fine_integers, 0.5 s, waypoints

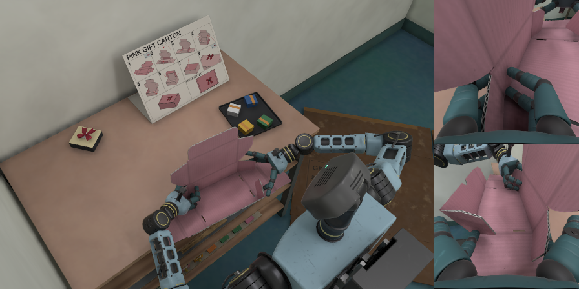R 420 -110 850, 22 91 -36, 97 -20 10, 112, tips 18 -94 113, 19 94 113, -19 69 129, -19 -57 131. L 518 89 828, 31 -86 -41, -95 -26 -17, 1, tips 19 7 128, 19 -10 128, -19 -11 128, -19 5 126. Base. Camera -102 502 2072, 46 -39 -79, -63 -78 2
42038,-10995,85024,-16295,-14199,-12158,11170,1825,-9383,11330,1857,9440,11285,-1857,6892,12895,-1857,-5734,13105,51815,8936,82838,17178,-14738,12754,114,1893,724,12757,1857,-1011,12776,-1857,-1057,12830,-1857,526,12551,0,0,0

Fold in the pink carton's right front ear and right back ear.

41764,-10992,85096,-16307,-14179,-12185,11170,1834,-9295,11332,1857,9448,11275,-1857,6813,12892,-1857,-5534,13205,51656,8797,81797,17311,-14651,12693,0,1892,649,12737,1857,-423,12528,-1857,-462,12587,-1857,245,12540,-4,-7,-1
